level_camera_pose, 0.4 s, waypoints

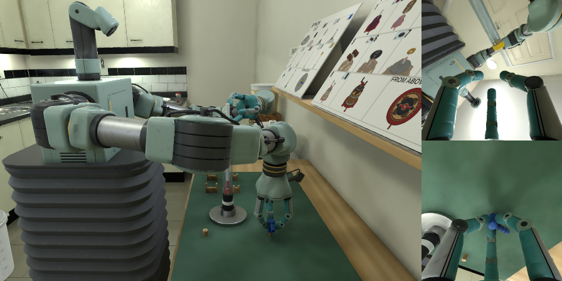R 157 422 664, 0 100 6, -4 6 -100, 11, tips 0 -12 147, 13 8 146, -12 6 146. L 74 154 882, -55 0 -83, 83 0 -55, 35, tips 0 25 147, 22 -13 146, -22 -13 147. Base. Camera 1324, 0 27 96, 100 2 0
R539605416500600506496506400011t500500500i500500500m500500500 L518538470445500417583500445035t500500500i500500500m500500500 B500500500

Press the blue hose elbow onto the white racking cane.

R539599415500600506496506400000t500516492i482489488m518491489 L519538470445500417583500445035m499500500
